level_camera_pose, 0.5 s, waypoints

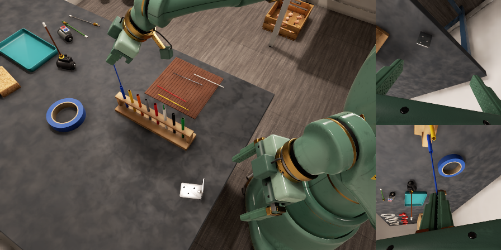R -186 480 486, -62 78 7, -12 0 -99, 2. L 117 512 167, -48 88 -2, 4 0 -100, 110. Camera 705, 1 86 52, 100 -1 0
R454620372438578507488500401002 L529628292452588498504500400110

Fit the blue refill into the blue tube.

R454636372438578507488500401000
